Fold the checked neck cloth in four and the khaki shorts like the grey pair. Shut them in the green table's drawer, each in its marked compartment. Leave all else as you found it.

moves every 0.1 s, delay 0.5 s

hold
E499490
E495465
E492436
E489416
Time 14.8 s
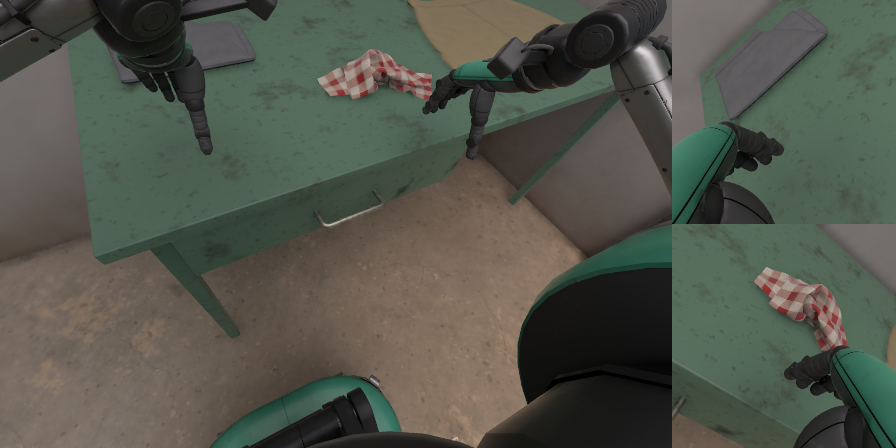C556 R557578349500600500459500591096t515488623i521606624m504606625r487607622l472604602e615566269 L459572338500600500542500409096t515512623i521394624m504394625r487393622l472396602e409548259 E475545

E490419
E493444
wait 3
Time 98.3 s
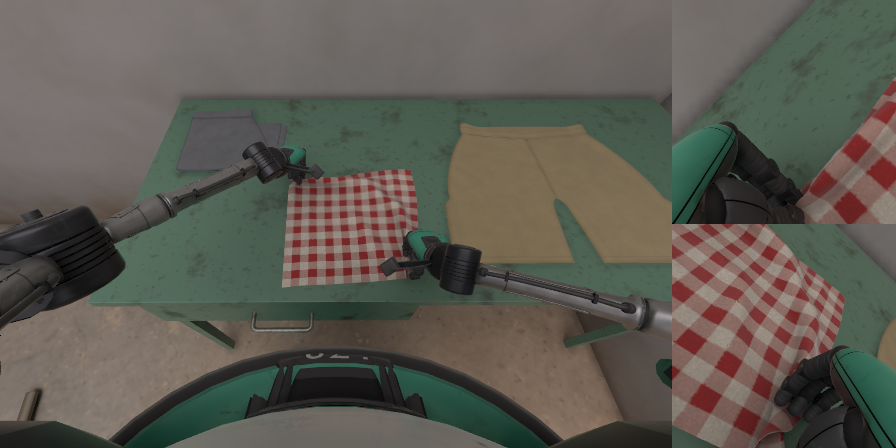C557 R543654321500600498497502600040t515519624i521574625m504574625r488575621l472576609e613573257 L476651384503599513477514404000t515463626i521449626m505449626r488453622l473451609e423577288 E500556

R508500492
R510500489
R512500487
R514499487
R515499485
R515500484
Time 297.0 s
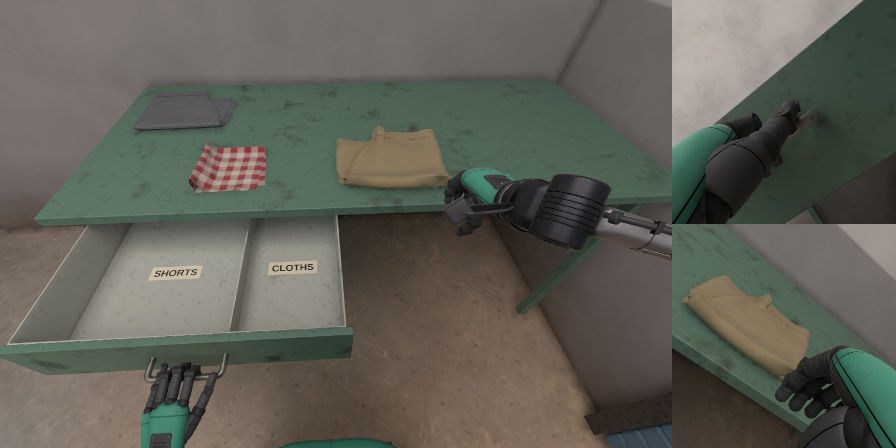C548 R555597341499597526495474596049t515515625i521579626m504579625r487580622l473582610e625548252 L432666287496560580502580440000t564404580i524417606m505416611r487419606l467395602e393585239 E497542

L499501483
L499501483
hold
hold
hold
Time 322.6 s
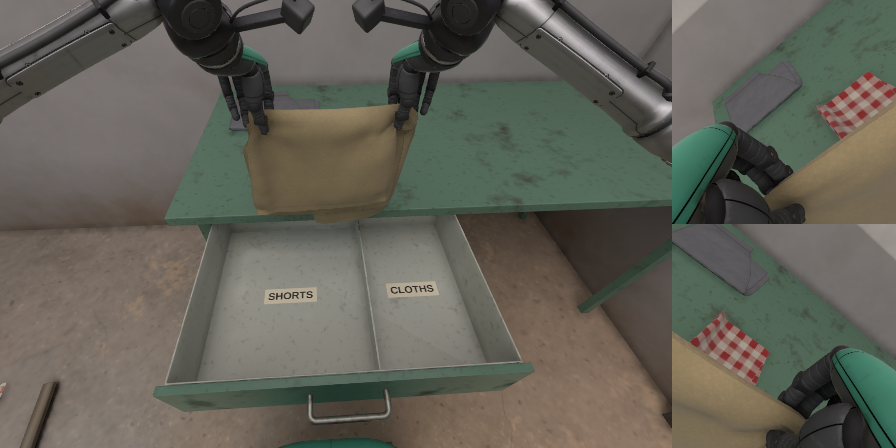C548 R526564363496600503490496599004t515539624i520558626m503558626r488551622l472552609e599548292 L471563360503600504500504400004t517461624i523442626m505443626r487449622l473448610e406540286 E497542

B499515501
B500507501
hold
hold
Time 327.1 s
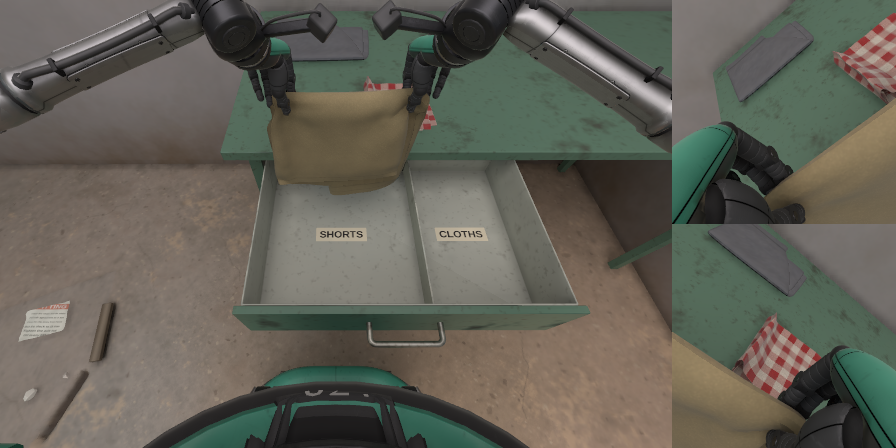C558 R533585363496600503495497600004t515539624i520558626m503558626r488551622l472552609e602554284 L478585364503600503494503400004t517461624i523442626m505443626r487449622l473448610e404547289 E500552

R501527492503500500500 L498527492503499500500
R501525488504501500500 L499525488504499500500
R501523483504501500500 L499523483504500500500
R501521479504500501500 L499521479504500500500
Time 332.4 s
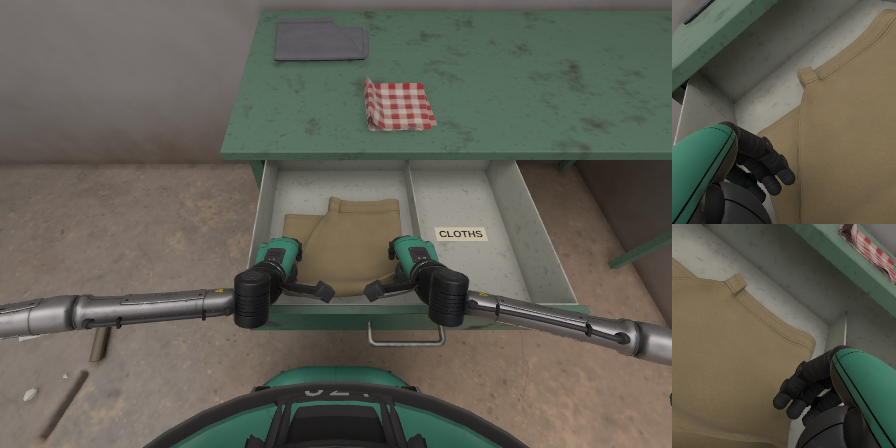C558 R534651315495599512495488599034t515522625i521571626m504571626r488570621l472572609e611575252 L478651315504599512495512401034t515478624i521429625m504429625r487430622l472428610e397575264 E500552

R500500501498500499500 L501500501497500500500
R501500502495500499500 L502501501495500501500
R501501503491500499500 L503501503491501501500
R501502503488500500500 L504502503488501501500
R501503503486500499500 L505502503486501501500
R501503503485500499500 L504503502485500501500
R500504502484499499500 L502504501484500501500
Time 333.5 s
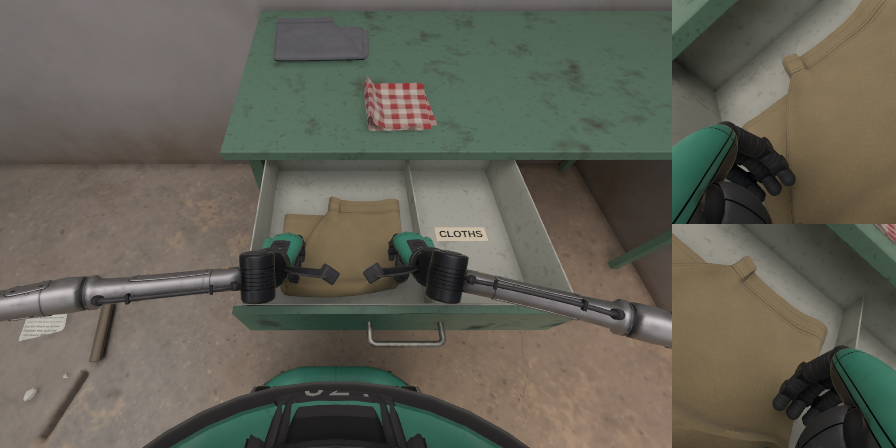C558 R534652315497600496495504600032t515523624i521570626m504571626r487571622l473573609e610575256 L480652315503600495494496400033t515477624i521429625m504429625r487429622l472427610e399574269 E500552

R500502489491500500500 L500502489491500501500
R500501487493499499500 L501501487493500501500
R500502487494499499500e500498503 L500502487494501500500
R499504487495500500500 L500504487496500500500
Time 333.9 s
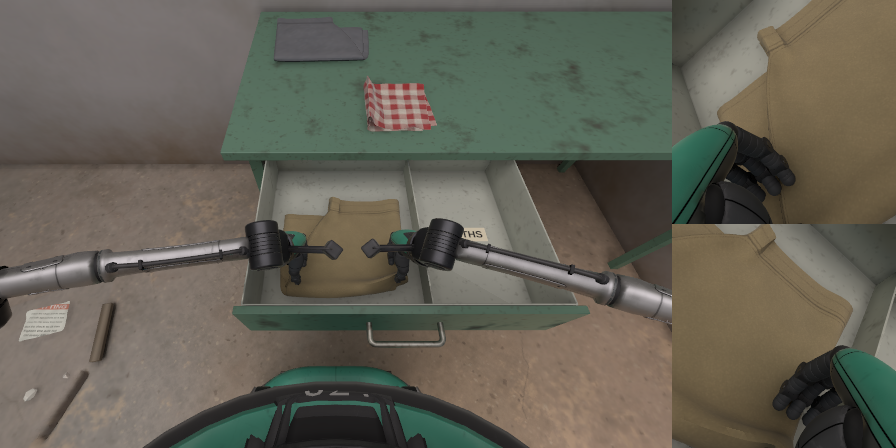C558 R534654314498596473494527596032t515523624i521570626m504571626r487571622l473573609e607574262 L480654315502596473493473404033t515477624i521429625m504429625r487429622l472427610e402573274 E500552

R500506488 L499506488497500500500
R500508489 L500507490
R501508492499500500500 L500508493
R500507496 L500507495
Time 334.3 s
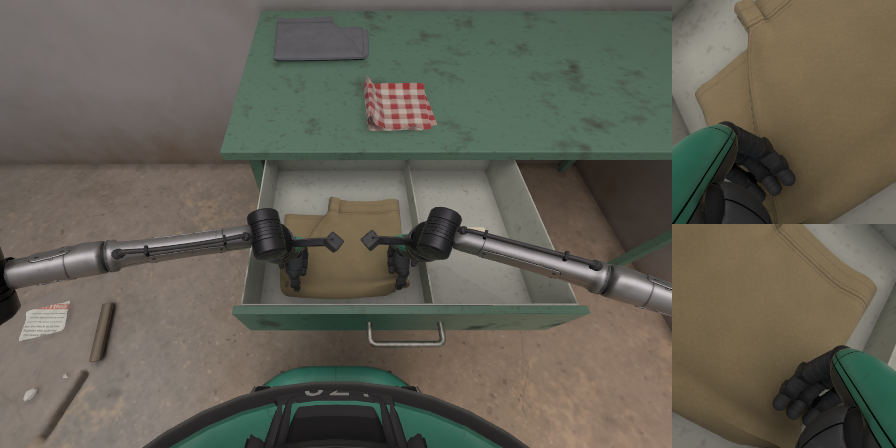C558 R534655310499591459494541591032t515523624i521570626m504571626r487571622l473573609e606574264 L480655310501591459494459409033t515477624i521429625m504429625r487429622l472427610e403572275 E500552

R500506498 L500506497
hold
hold
Ri501502500m500501500
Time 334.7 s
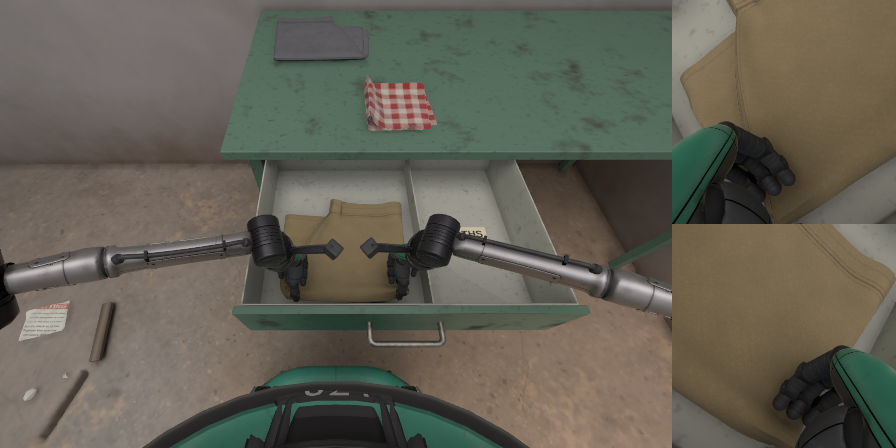C558 R534657305499589455494545589032t515523624i521570626m504571626r487571622l473573609e607574263 L480657305501589455493455411033t515477624i521429625m504429625r487429622l472427610e403573274 E500552

Li500498501
Rt500498500i501506500m500504500r500503500l500503500 Lt500503500i500494501m500494501r500497500l500497500
R500497499t500492500i500513500m500511500r500508500l500508500 L499497499t500508500i500487500m500487500r500492500l500492500
R501491500t500487500i500520500m500519500r500512500l501511500 L498492500t500513500i500479500m500480500r500488500l501490500
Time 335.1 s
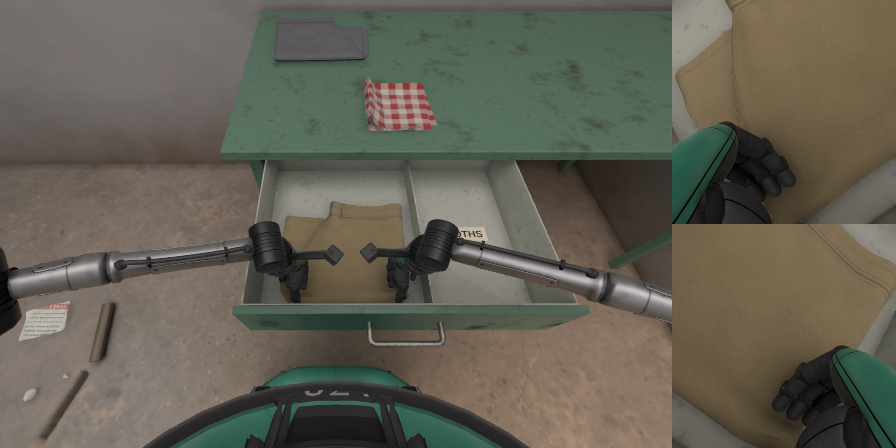C558 R534658304499589455494545589031t515523624i521569625m504569625r487571622l473573609e606575263 L480658304501589455493456411031t515477624i521431625m504431625r487429622l472427610e403574274 E500552

R501483502i500521500m500519500r500511500l500511500 L497484502t500511500i500479499m500480500r500490500
R501477504i500515499m500514499 L496477504i500485499m500486500l500495499
R501472503i500508499m500501500 L497471503i500495500m500496500l500496499
R500469501i500496501m500494501 L498469501i500505501m500505500l500497500e493486504
R500467499501500500500i500492501m500493501 L499468500i500508501m500507500r500499500
R500466499i500492501 L500467499501500500500i500507500m500506500
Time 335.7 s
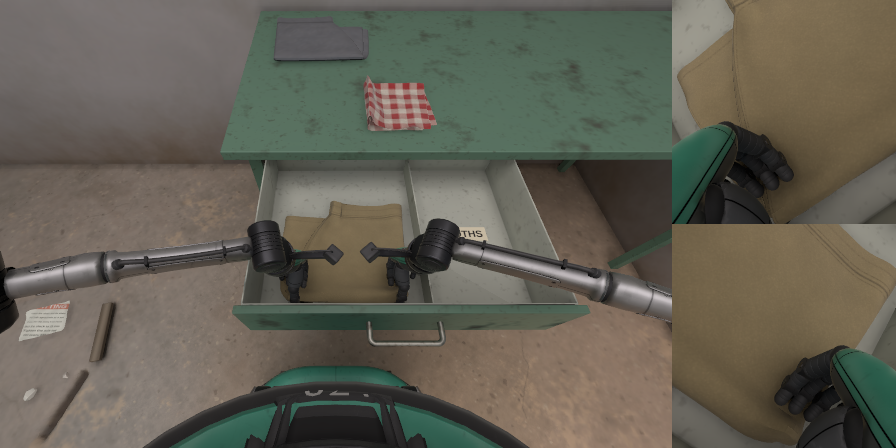C558 R534657304499589455494545589048t515516624i521579625m504579625r487578622l473580609e607574263 L480657304501589455493455411049t515484624i521421625m504420625r487421622l472419610e402574274 E500552

R501467498502500500500 L500467497
R500468496i500498500 L500468496501500500500
R500471495502500500500 L500471495502500500500
R500475491502500500500e506489499 L500475492503500500500
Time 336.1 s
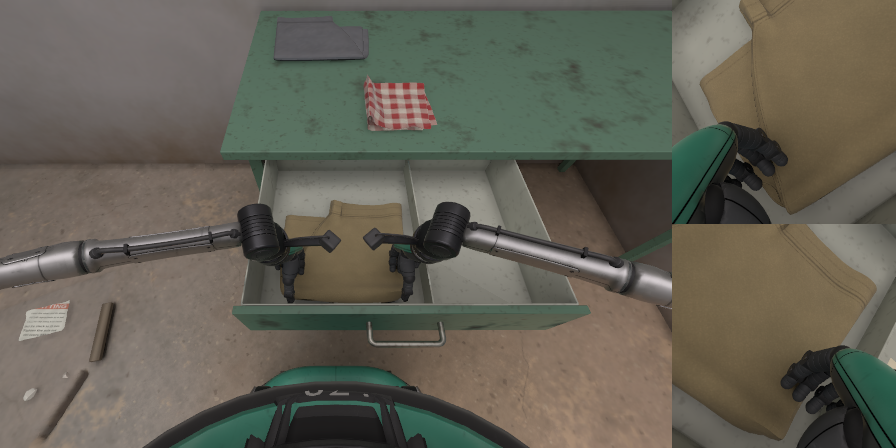C558 R534648305499589455494545589067t515510624i521594624m504590625r487585622l472587609e609571263 L479648305501589455493455411068t515491624i521407625m504408625r487416622l473414609e399569274 E500552

R500480483503500500500e509489495 L500480483503500500500
R499485474504500500500e510491490 L499485474504500500500
R500492471 L499492471
R500498473501500500500 L500498473
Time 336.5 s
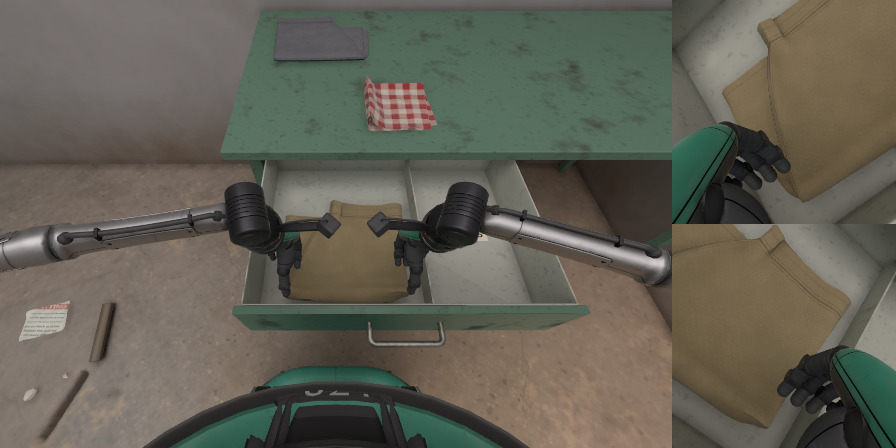C558 R535633304498590457494543590060t515509624i521585625m504585625r487585622l472587609e613566263 L479633304501590457493457410061t515491624i521416625m504415625r487415622l473413609e396565274 E500552

R500504479 L500504479
R500505486 L500505486500500500500
R500503493 L500503494
L500501498
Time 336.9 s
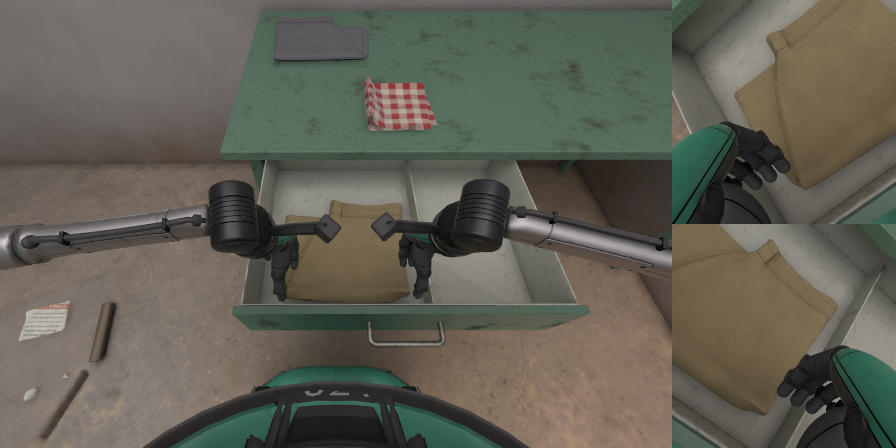C558 R535624298498592461494538592060t515509624i521584625m504585625r487585622l472587609e616562260 L479624298501592461494461408061t515491624i521416625m504415625r487415622l473413609e393562272 E500552

hold
hold
R500502500 L500502500
R500505500 L500505499
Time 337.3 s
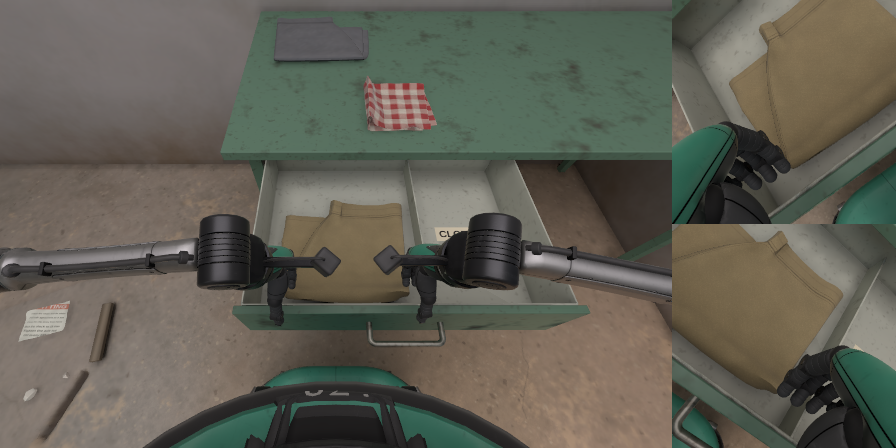C558 R535625289498593463494537593060t515509624i521584625m504585625r487585622l472587609e618562256 L479625289501593463493463407061t515491624i521416625m504415625r487415622l473413609e392564270 E500552

R500508499 L500508499e501500501
R500510499 L500510499
R500512499 L500512499
R500515499 L501514499
R499516499 L500516499
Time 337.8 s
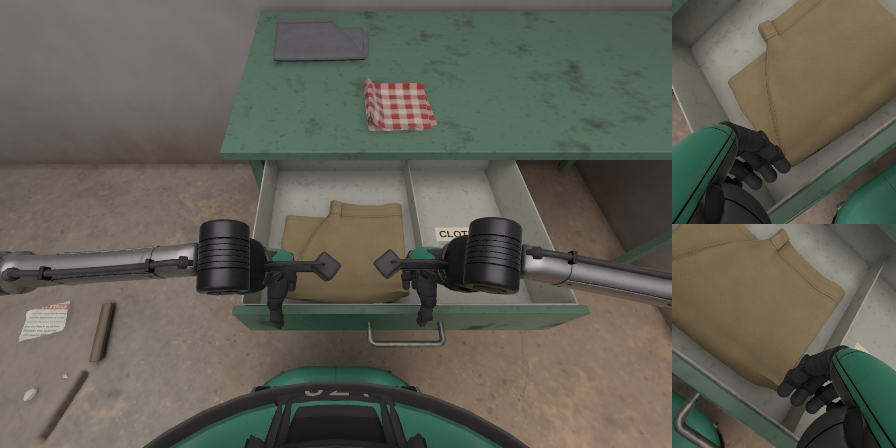C558 R535625288498593462494538593060t515509624i521584625m504585625r487585622l472587609e618562256 L479625289502593463494463407061t515491624i521416625m504415625r487415622l473413609e392564269 E500552

R500517500 L500517500
R500517500 L500517500
R500516501 L500516501
R500513504 L500513504
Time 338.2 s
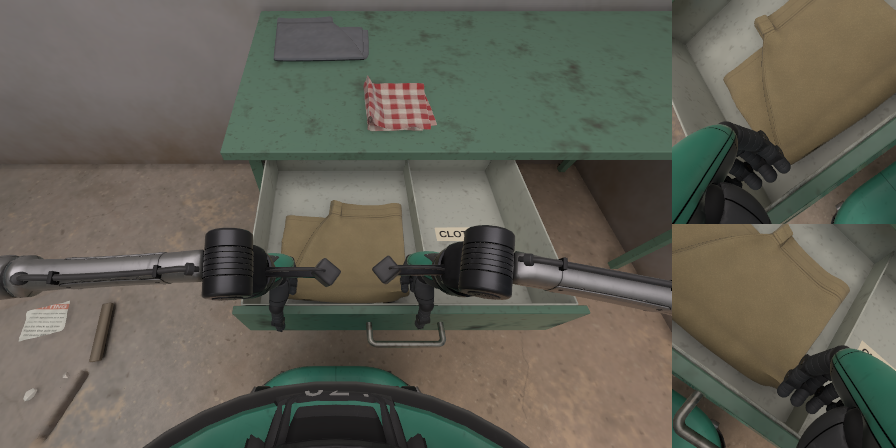C558 R535629288498593462494538592060t515509624i521584625m504585625r487585622l472587609e618563256 L479629288501593462493463407061t515491624i521416625m504415625r487415622l473413609e392565269 E500552

R500510508 L500510508
R500506512 L500505512
R500502515 L501502515
R500500516 L500500517
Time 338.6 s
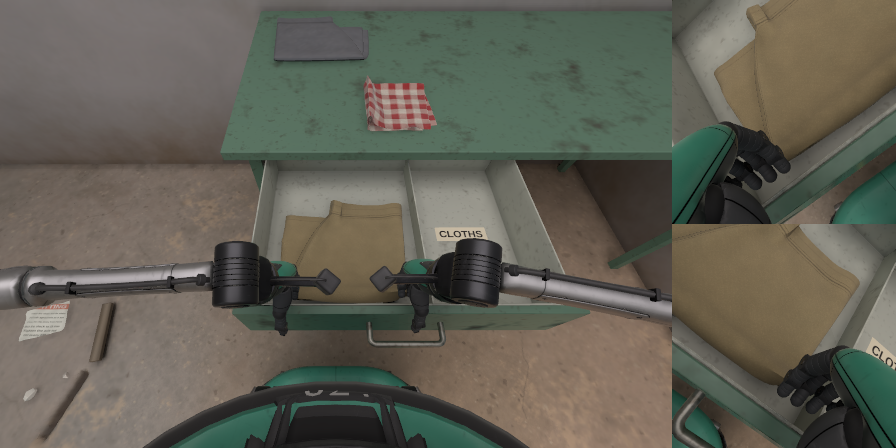C558 R535636288498593462494538592060t515509624i521584625m504585625r487585622l472587609e617566255 L479636288501593462493463408061t515491624i521416625m504415625r487415622l473413609e393567268 E500552

R500499517 L500500516
R500498519 L500499517e503496508
R500498522t499509501e496498510 L500499520t500494500
R501498523t499511501 L500499521t500493500
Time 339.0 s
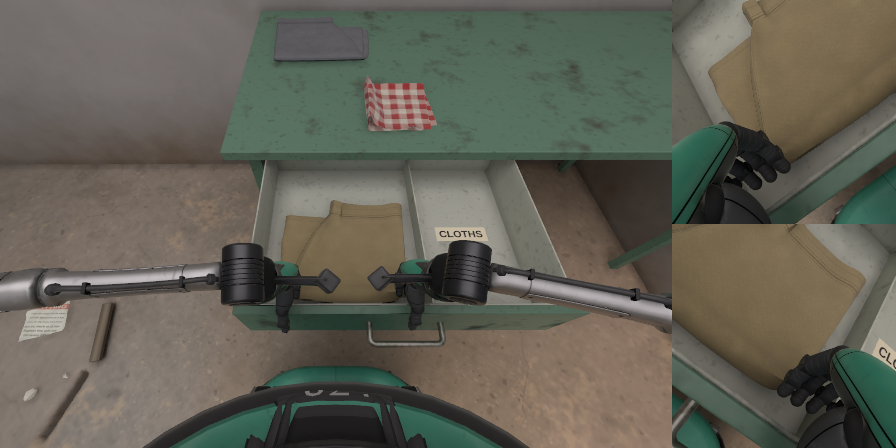C558 R535641291498593462494538592060t515509624i521584625m504585625r487585622l472587609e615567256 L479641291501593462493463408061t515491624i521416625m504415625r487415622l473413609e394568268 E500552

R501498522t499513501 L500499521t500491500
R501499521t499515500 L500499520
R500499521t499515500 L500499519t500491500
R500499520t499516500 L500499518t500490500
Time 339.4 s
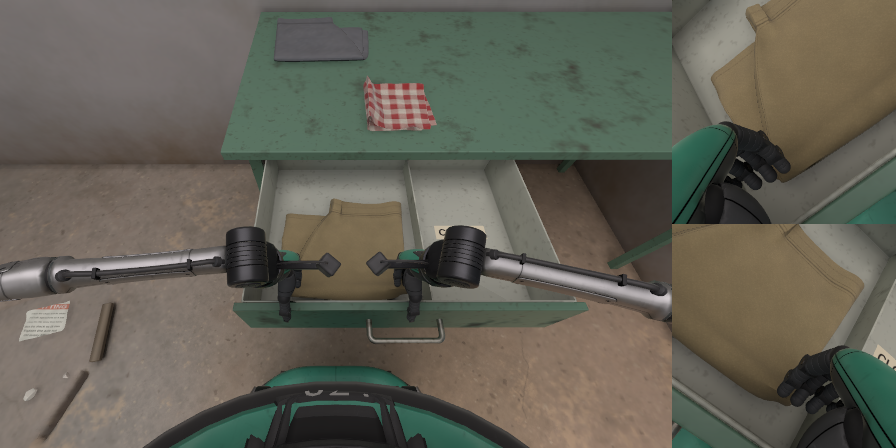C558 R534641296498592462494538592068t516502624i521584625m504585625r487585622l472587609e614568259 L479641296501593462493463407065t515496624i521416625m504415625r487415622l473413609e395568271 E500552

R501499517t500516500 L500499516
R501499514 L500500512t500491500
R501499511t500515499 L500500509t500491500
R501499508t500515499 Lt500492501
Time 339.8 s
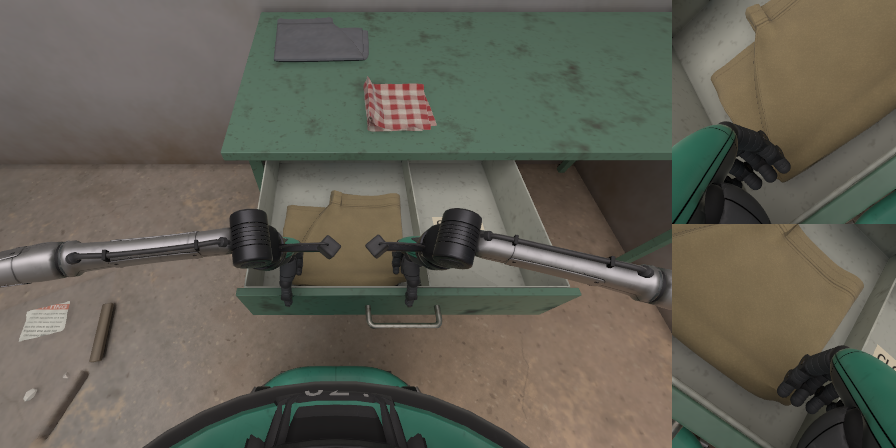C558 R534641303498593462494538592067t515502624i521584625m504585625r487585622l472587609e612568262 L479641303501593463493463407065t515495624i521416625m504415625r487415622l473413609e397567274 E500552

hold
Rt499514499
hold
Rt499507500i500497500m500497500r500497500l500497500 L499499502t501498500i500503500m500503500r500503500l500502500
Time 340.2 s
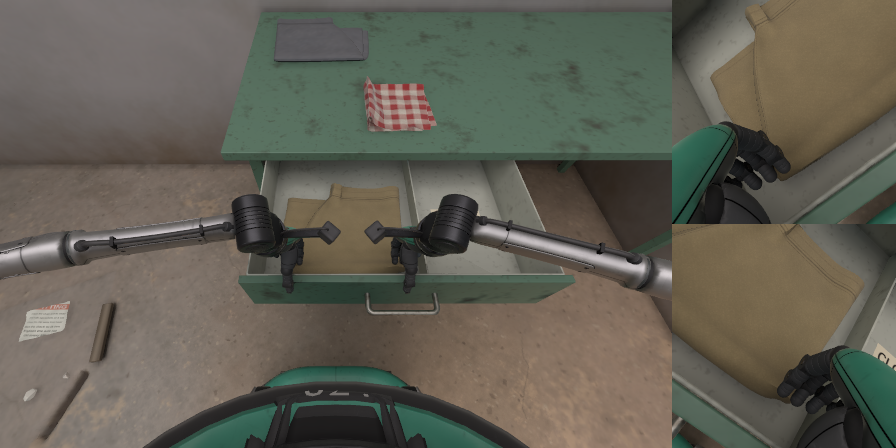C558 R534641309498593462494538592062t515507624i521584625m504585625r487585622l472587609e611569264 L479641309501593463493463407061t515491624i521416625m504415625r487415622l473413609e398567275 E500552

R501497501t500506500i500498500m500499500r500494500l500494500 L499497498t501501499i500505500m500505500r500505500l500504500
R501493496t501514499i500494500m500497499 L500494494i500501500m500500501r500506500l500505500
R500488493t501525497i499489499m500495499l500497500 L500489492t500491499i500504500m500501500r500502500
R500482494t501527495i499488499m500494499 L500484492t501481498i500509499m500504499
R500474497t499496500i500502500m500499500r500501500l500501500 L500476495t500498500i500501500m500503500
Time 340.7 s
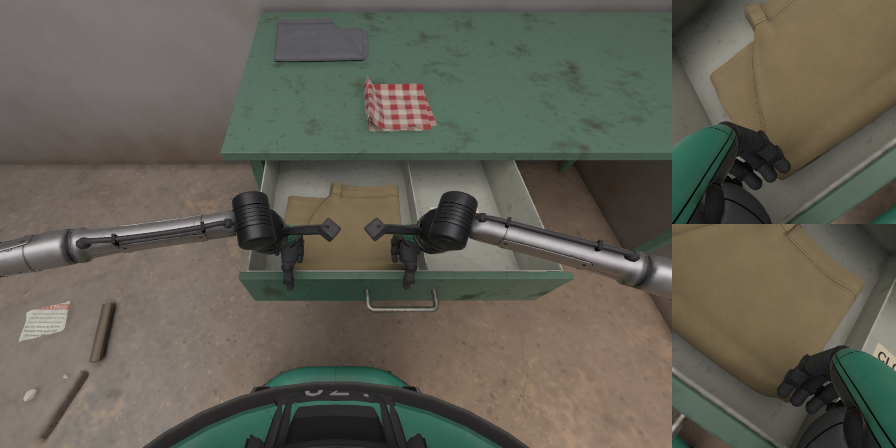C558 R534641309498593462494538592059t515510624i521584625m504584625r487585622l472587609e610569264 L479641310501593463493463407059t515489625i521416625m504416625r487415622l473413609e398567276 E500552

R500467502t499490501m500501501 L499470498
R500464503501498500500t499487502 L499466501500502501500t499508501i500496501
R500464502501495500500t500495500 L500465504501504501500e496485507
R500465508503490501500 L501466512503508501500e498484509
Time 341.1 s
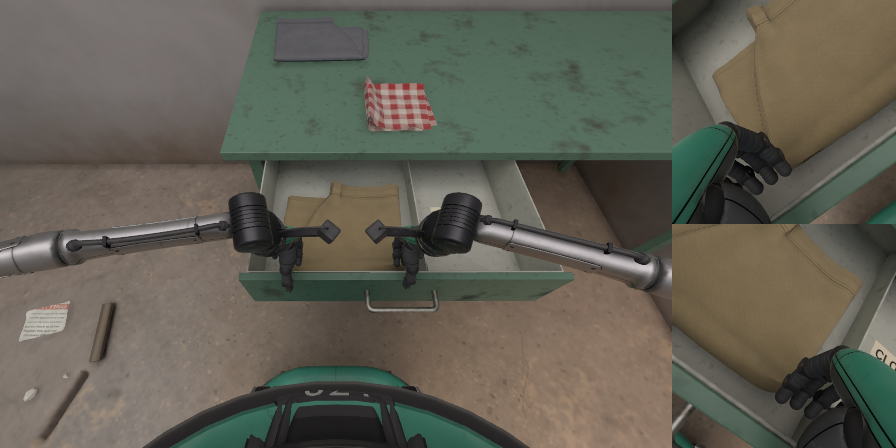C558 R534638306498593462494538592041t515521624i521575625m504580625r487579622l472581609e612568263 L479638307501593463494463407051t515485624i521421625m504418625r487420622l473418610e397566274 E500552

R498467516504486501500t500501500 L500467523505511501500e499484509
R497470525504484501500 L499470535506512501500e502485510
R496472532504483501500 L498472544506513501500
R496474536505483501500e494490516 L498475551506513501500
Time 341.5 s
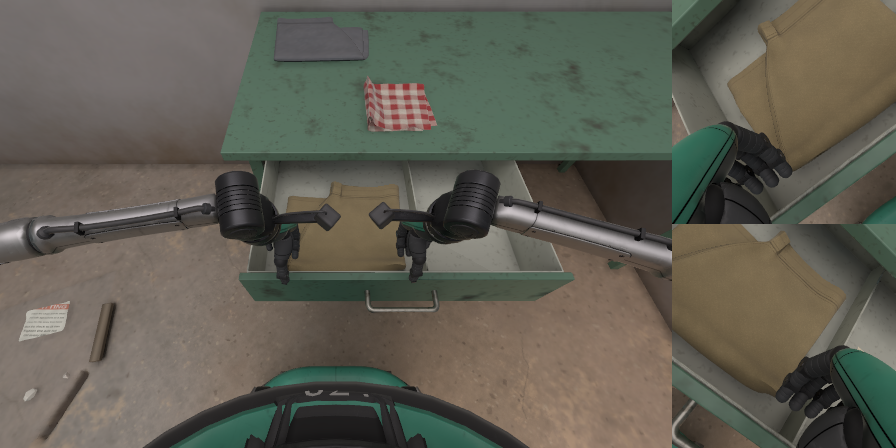C558 R535625307499593464492536593051t515513625i521579625m504580625r487580622l472582609e614564263 L479625307500593463492463407050t515485624i521421625m504421625r487420622l473419610e395563274 E500552

R495477537505483502500 L498477553506513500500
R495480535505484502500 L498480550506512500500
R494482532505484502500 L499483545506512501500
R494485527506484501500 L499485538506512501500
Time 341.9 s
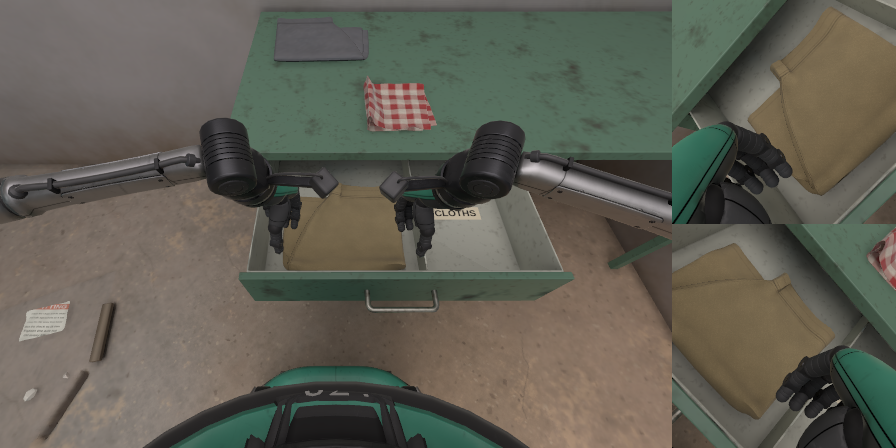C558 R534612315504595469474531591050t515514625i521579625m504580625r487580622l472582609e614560266 L478612318494595470479470407050t515486624i521421626m504421625r487420622l473419610e395556279 E500552

R494487523506483501500 L498487533507513501500
R493488520506483502500 L498488530507513501500
R492488519505483502500 L499489528507513501500
R490489518505484501500 L499489527507513500500e505493506
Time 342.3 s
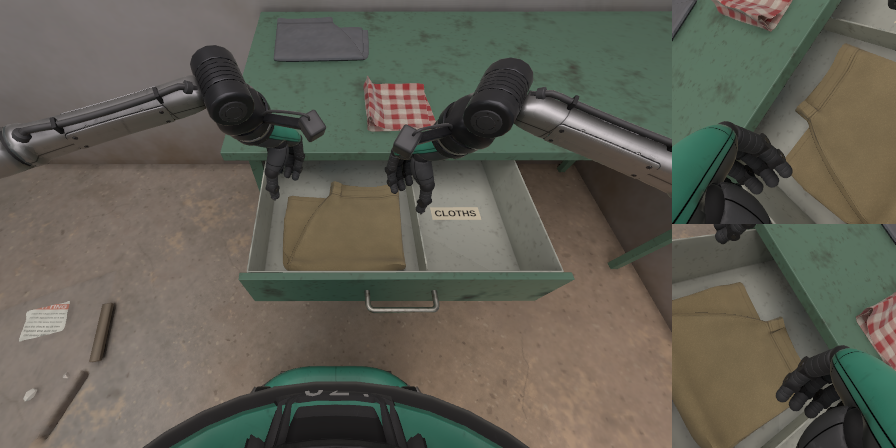C558 R532603330509597477452524584050t515514625i521579625m504580625r487580622l472582609e611557272 L477603339489597479463477410050t515486624i521421626m504421625r487420622l473419610e399552284 E500552

R489490518506484501500 L499490526506512500500
R489491516506483502500 L498491526506512501500
R488491516505483502500 L499491525507513501500
R487491516505483501500 L499492523507513501500
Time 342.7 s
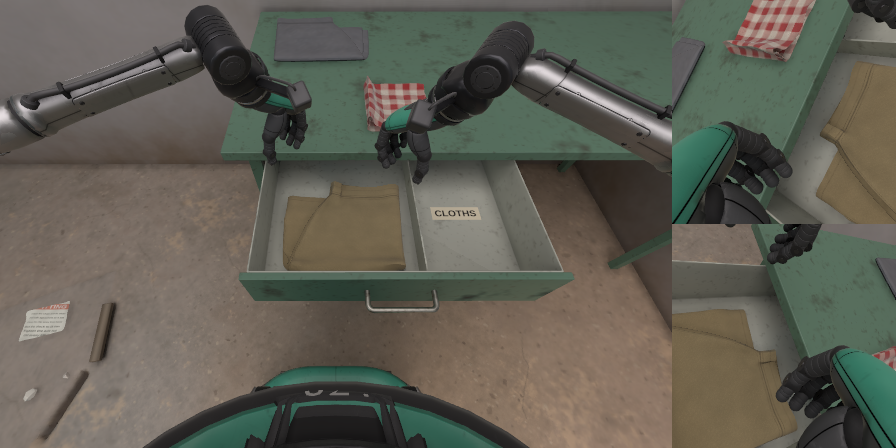C558 R530599339511598486435518574050t515514625i521579625m504580625r487580622l472582609e608556277 L476599352484598489449482416050t515486624i521421626m504421625r487420622l473419610e402550287 E500552

R486492516505483501500 L498492523506512500500
R485493515506484502500 L498493523506512500500
R484494515506484502500 L498493523507513501500
R482494514505483501500 L498494522507513501500
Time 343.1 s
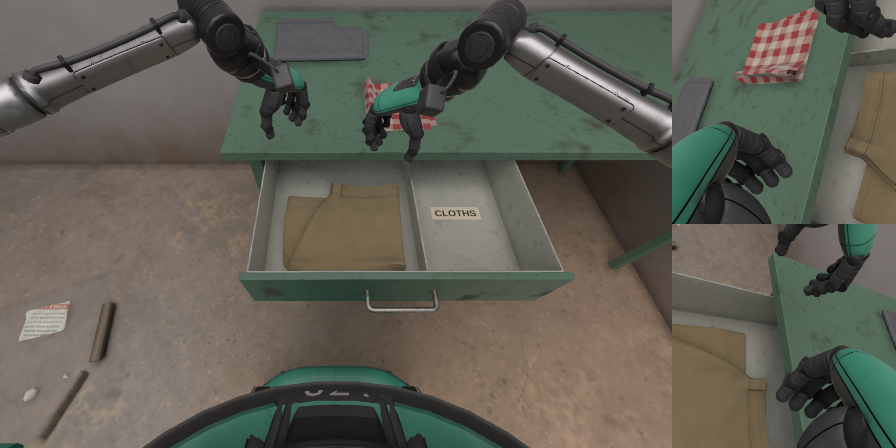C558 R525594347511599497417511555050t515514625i521579625m504580625r487580622l472582609e604556281 L476594365482598502433489427050t515486624i521421626m504421625r487420622l473419610e405548290 E500552

R481495514505483501500 L497495521506513501500
R480496514505483501500 L496496521506513501500
R479497513505484502500 L495496521507512501500
R476496513505486502500e477495513 L494497521506510500500
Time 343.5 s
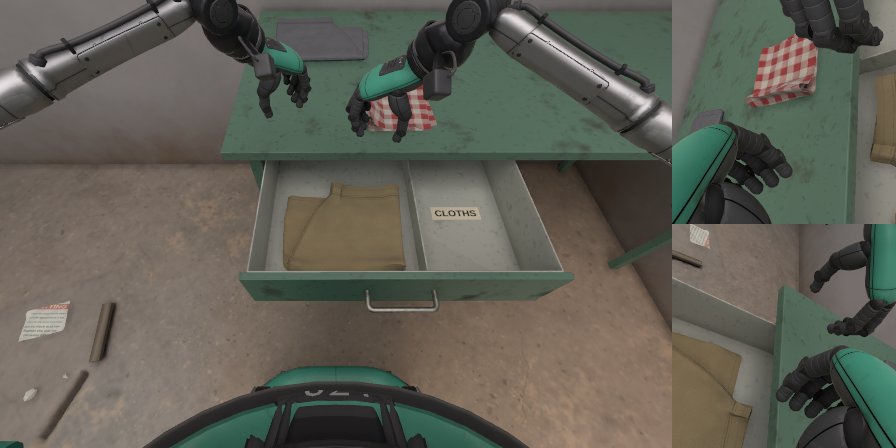C558 R519591354508599507406505534050t515514625i521579625m504580625r487580622l472582609e598555286 L475591375483598514421494439050t515486624i521421626m504421625r487420622l473419610e408547292 E500552

R472497513504489501500 L493497521504509500500
R466497514504491500500 L491498521504508501500
R460498513503491501500 L489498521504507501500
R457498512503492501500 L488498519503506500500
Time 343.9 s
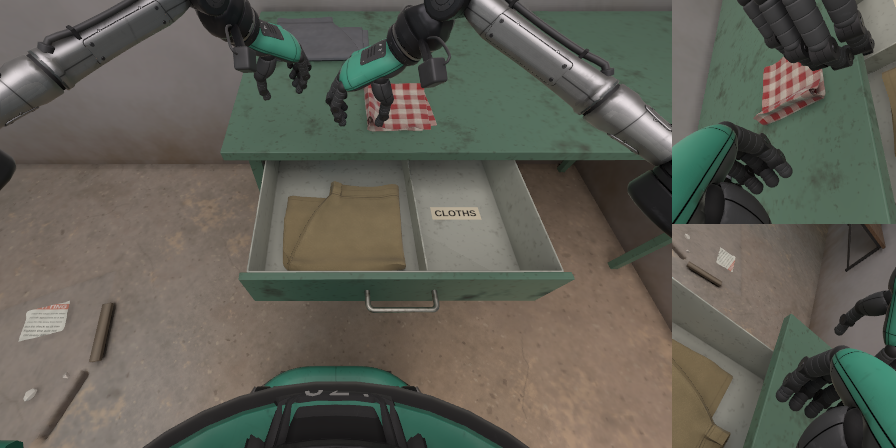C558 R511589360504599515401502511050t515514625i521579625m504580625r487580622l472582609e589555292 L474589384485596525411498455050t515486624i521421626m504421625r487420622l473419610e412547294 E500552

R457498511503492501500 L487498517503506500500
R460498510503493500500 L488498515503505501500
R464498509502494501500 L489499513503504501500
R469499507502495501500 L491498511502504500500
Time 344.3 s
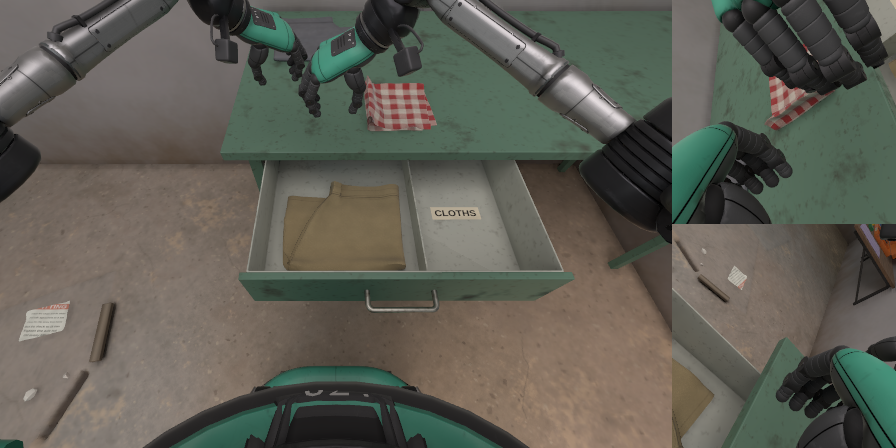C558 R498588366500598521400501495050t515514625i521579625m504580625r487580622l472582609e577553297 L471588393487594533406499466050t515486624i521421626m504421625r487420622l473419610e417547296 E500552

R474499506502496501500e469485500 L492499509502503500500
R479499504502497500500e475485500 L495499507502502500500
R486498503e480488500 L496500504501502501500
R492500501501499500500 L498500502
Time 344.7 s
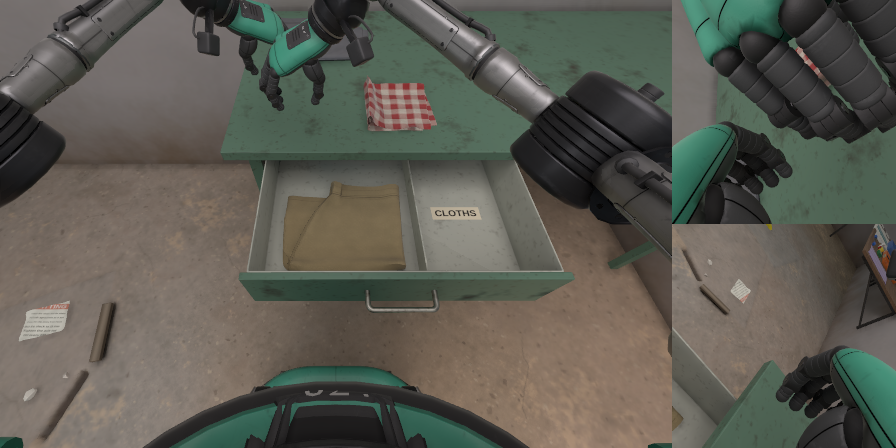C558 R483588371497597523401500485050t515514625i521579625m504580625r487580622l472582609e559550302 L466588399490593536404500473050t515486624i521421626m504421625r487420622l473419610e423546299 E500552

hold
R500500500
hold
hold
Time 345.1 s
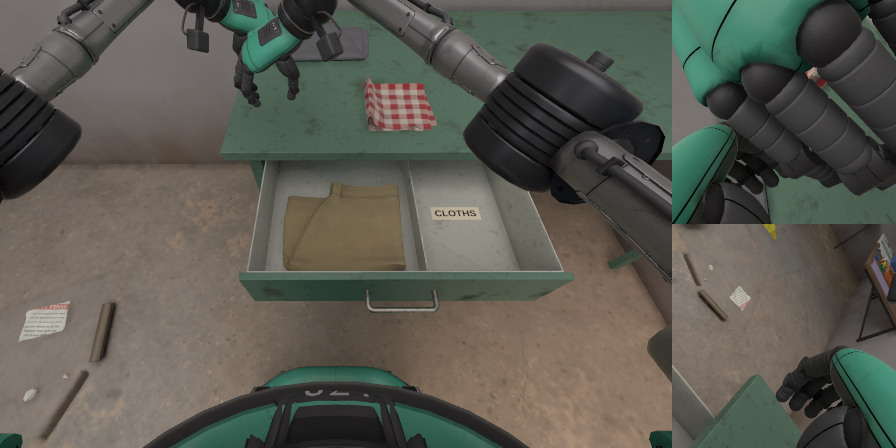C558 R471588373495597525402500478050t515514625i521579625m504580625r487580622l472582609e545544302 L463588404491591540403500478050t515486624i521421626m504421625r487420622l473419610e427544301 E500552

hold
B504498495
B510495487
B518492478
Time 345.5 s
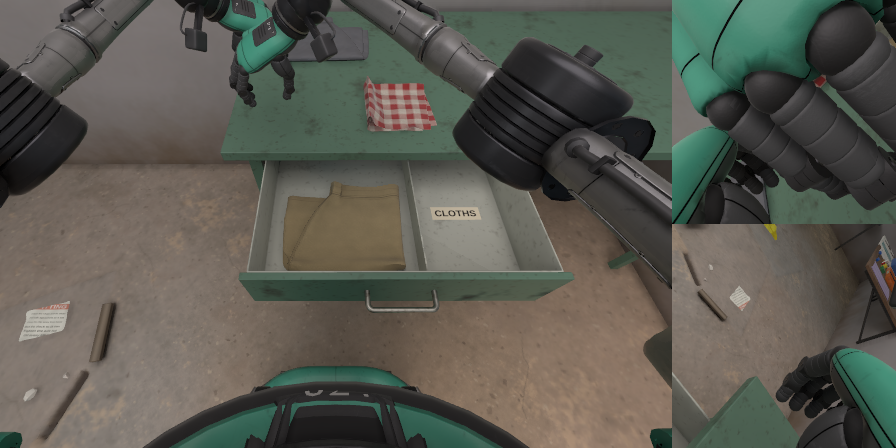C558 R469588374494596526402500478050t515514625i521579625m504580625r487580622l472582609e542543302 L463588404491591540402500479050t515486624i521421626m504421625r487420622l473419610e429544301 E500552

B524489471
B529486465
B532484461
B533483459
B532484461
B529486464
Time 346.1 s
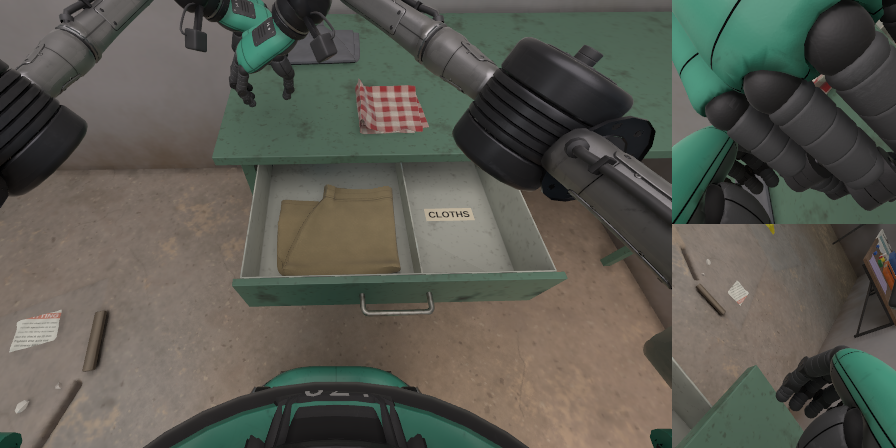C558 R469587374495596526402500478050t515514625i521579625m504580625r487580622l472582609e543543303 L463587404491591540402500479050t515486624i521421626m504421625r487420622l473419610e429544302 E500552

B524489470
B518491477
B510495487
hold
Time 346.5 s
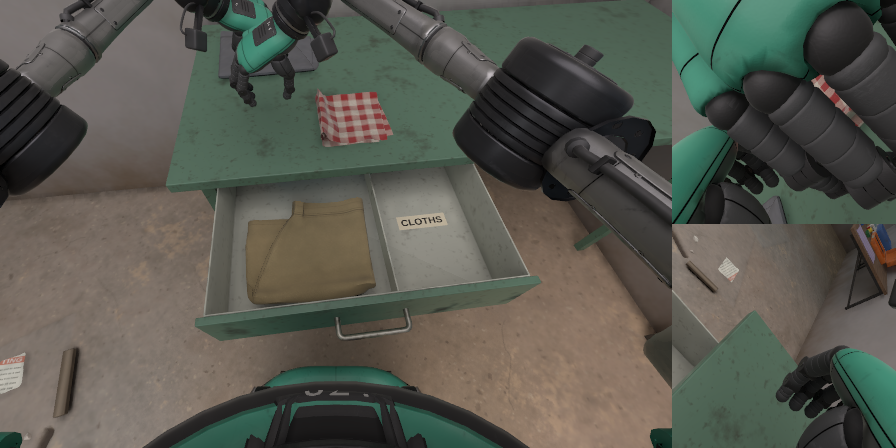C558 R469588374494597526402500478050t515514625i521579625m504580625r487580622l472582609e542543302 L463588404491591540402500479050t515486624i521421626m504421625r487420622l473419610e429544301 E500552

hold
hold
hold
hold
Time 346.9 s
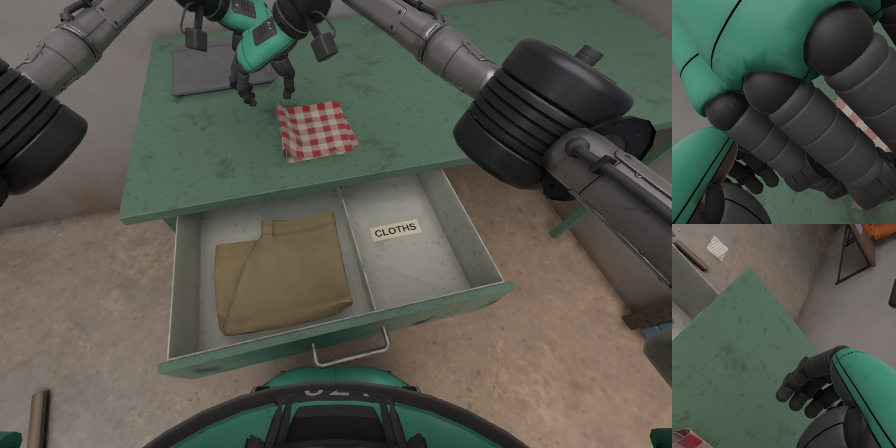C558 R469588374494597525402500478050t515514625i521579625m504580625r487580622l472582609e542543301 L462588404491592539402500478050t515486624i521421626m504421625r487420622l473419610e428544300 E500552

hold
hold
hold
hold
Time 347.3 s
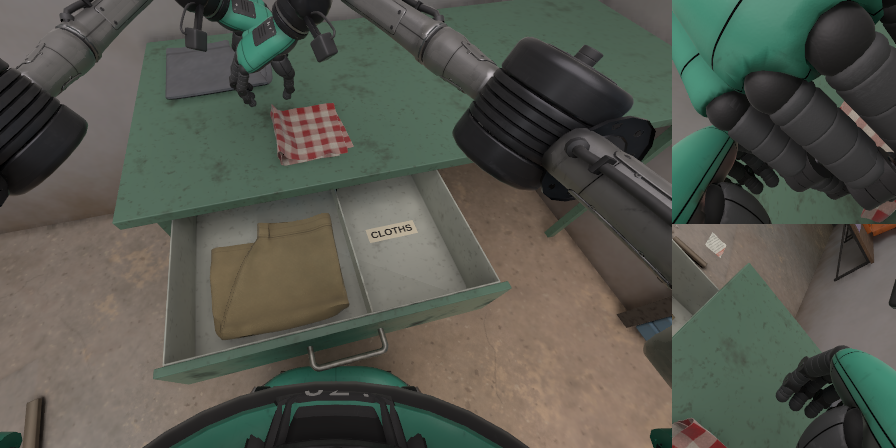C558 R469587374494596526402500478050t515514625i521579625m504580625r487580622l472582609e542543302 L463588404491591540402500478050t515486624i521421626m504421625r487420622l473419610e429544302 E500552

R500505500e499510500 L500505500e501509500
R500514500e498525501 L501514500e501524501
R500524500499500500500e498537501 L501525500499500500500e501537502
R500528501e499542502 L500529502e501542503
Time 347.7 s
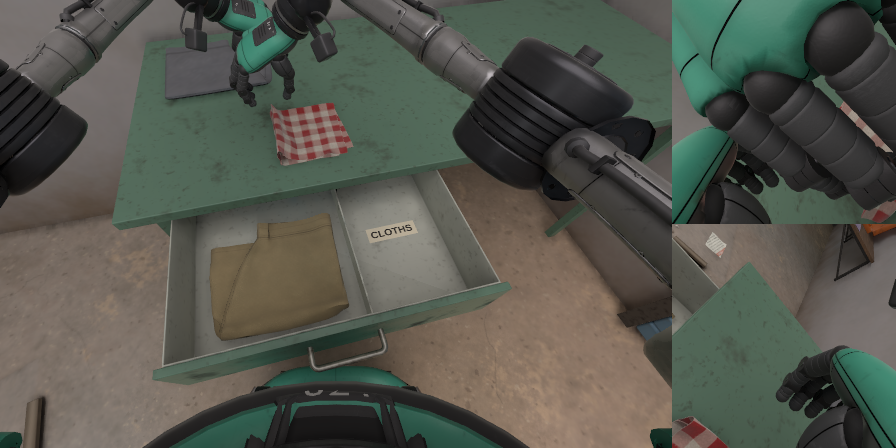C558 R469588374494597526402500478050t515514625i521579625m504580625r487580622l472582609e542543302 L462588404491591539402500479050t515486624i521421626m504421625r487420622l473419610e429544301 E500552

R500526501e500540503 L499526501e498540503
R499521500e501536504 L499521500e496537502
R500516499e501534504 L499516499e496534503
R500515499e501535504 L500515499e497535503
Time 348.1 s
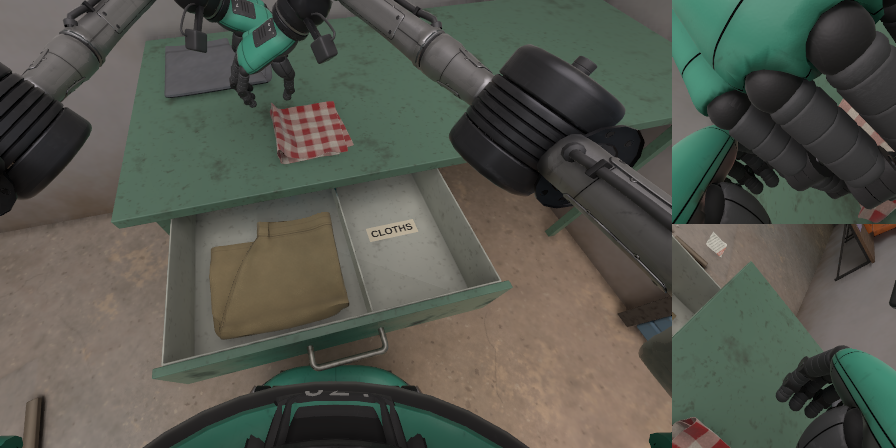C558 R469588373494596526403500478050t515514625i521579625m504580625r487580622l472582609e542546302 L462588404491591540402500479050t515486624i521421626m504421625r487420622l473419610e429547301 E500552

R500510499e501534505 L500508500e497534504
R500502500501500500500e499520503 L500501500501500500500e499521502
Re498506500 Le501507500
L500494499
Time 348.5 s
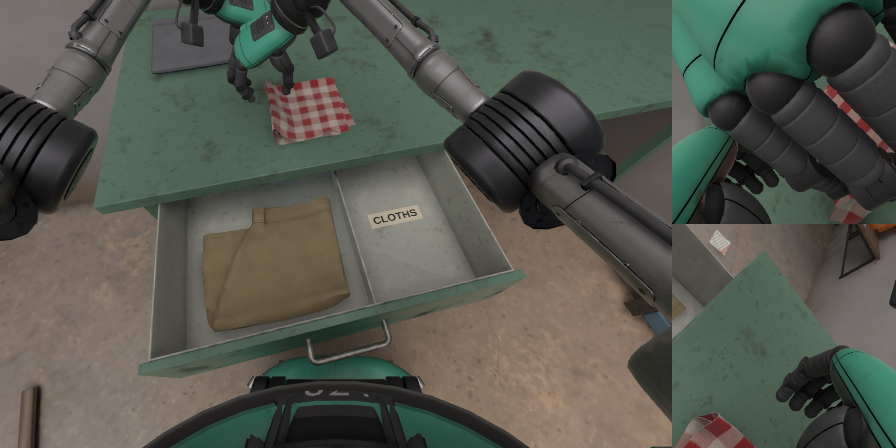C561 R469590369494597525402500478050t515514625i521579625m504580625r487580622l472582609e542552298 L463590399491592539402500479050t515486624i521421626m504421625r487420622l473419610e429553297 E500552

R500501497
hold
R500503501 L500504501
R500506500 L500507500
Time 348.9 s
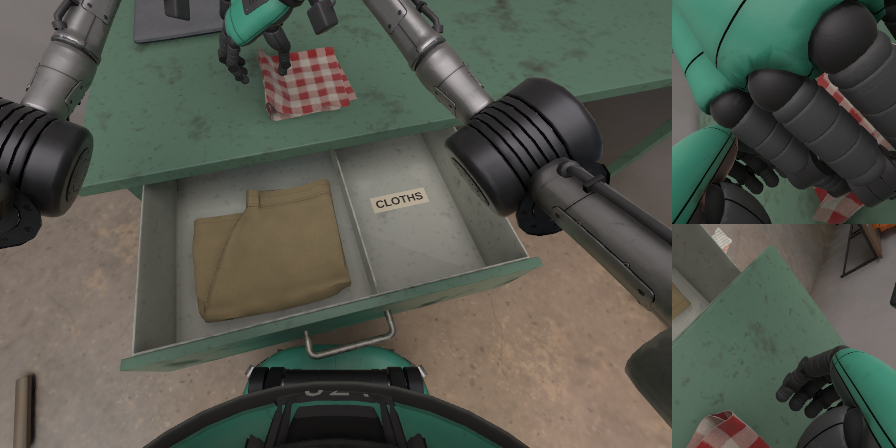C563 R469585365494597525402500478050t515514625i521579625m504580625r487580622l472582609e542556296 L463585395491592539402500479050t515486624i521421626m504421625r487420622l473419610e427556295 E500552

R500510499e504502501 L500510499
R500515498e506502501 L500514498
R501518499e507502502 L500518499
R501519499499500500500e506502501 L500519499500499500500
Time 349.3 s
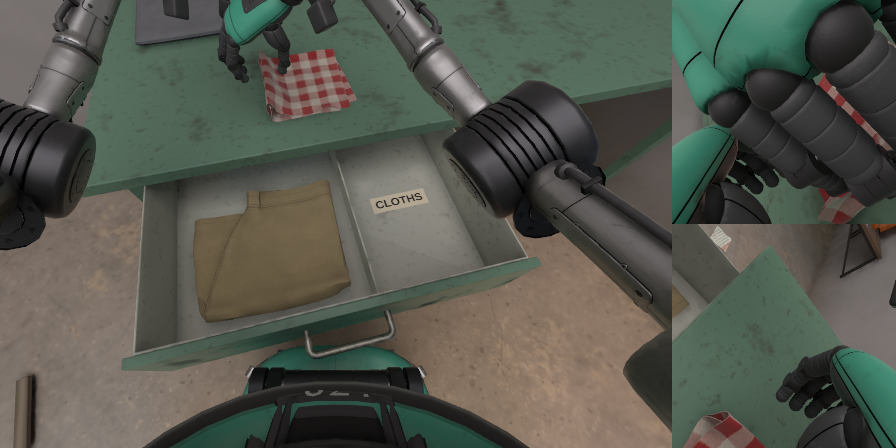C563 R469584365494596526402500478050t515514625i521579625m504580625r487580622l472582609e541555296 L463584396491591540402500479050t515486624i521421626m504421625r487420622l473419610e428556295 E500552

R501519499e505501501 L501519499
R500518499e504501501 L500518499
R500517499e504501500 L500517499
R501515499e503501501 L500516498
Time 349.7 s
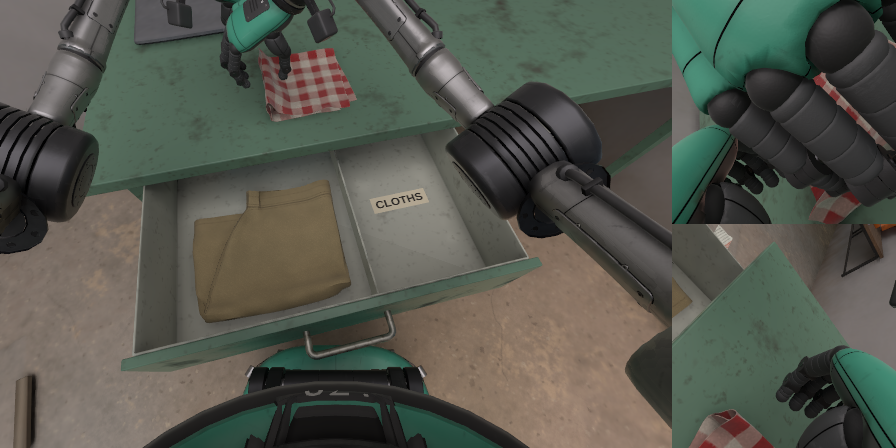C563 R469588365494596526402500478050t515514625i521579625m504580625r487580622l472582609e543556295 L462588395491591540402500479050t515486624i521421626m504421625r487420622l473419610e428558294 E500552

R500511499e502501501 L501511499
hold
hold
hold
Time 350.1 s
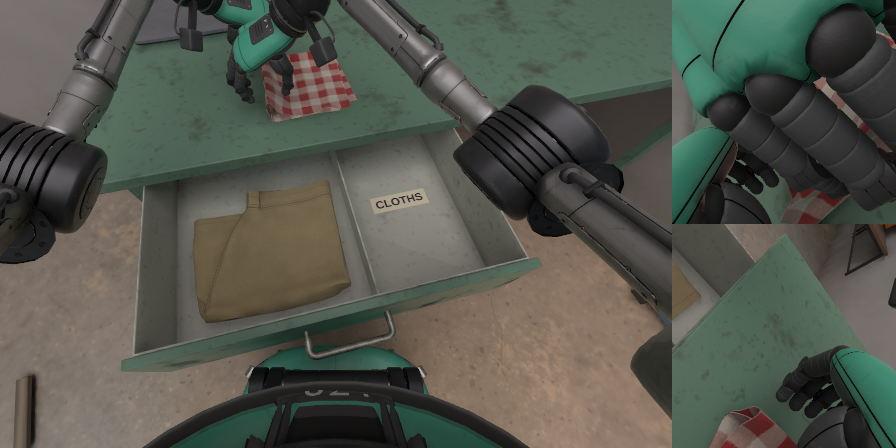C563 R469596365494597525402500478050t515514625i521579625m504580625r487580622l472582609e545556295 L463596395491591540402500478050t515486624i521421626m504421625r487420622l473419610e428561293 E500552

hold
Rt500504500i500497501m500496500r500496500l500496500 Lt500495500i500504500m500504500r500504500l500502500
Rt500505500i500495501m500495500r500495500l500495500 Lt500494500i500505500m500505500r500505500l500503500
Rt500505500i500495500m500495500r500495500l500495500 L500500500i500506500m500505500r500505500l500503500
